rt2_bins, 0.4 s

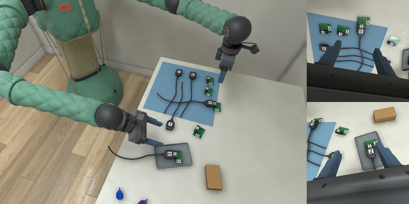R 1094 -84 932, 49 65 -58, 80 -60 2, 76. L 1061 276 1011, 3 3 -100, 53 -85 -1, 70. Camera 1361 -315 1615, -47 36 -80, 60 80 0

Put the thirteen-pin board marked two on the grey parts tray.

0 108 125 148 128 128 127 69 129 128 128 128 128 128 93
